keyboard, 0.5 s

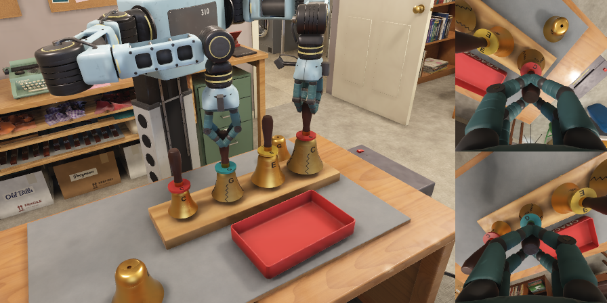R -35 383 742, 0 100 0, 100 0 4, 0, tips 20 -3 129, 19 6 131, -19 3 130, -19 -6 131. L 186 366 857, 0 100 0, 48 0 88, 0, tips 19 4 129, 19 -5 130, -19 -5 130, -19 4 130. Base. Camera 599, -3 49 87, 100 6 0

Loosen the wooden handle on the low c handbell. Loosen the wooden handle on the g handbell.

R> e37 z22 thumb 0 -45 23 index 0 57 40 middle 0 57 40 ring 0 -57 40 L> e36 z22 thumb 0 45 24 index 0 -56 40 middle 0 -57 40 ring 0 56 40
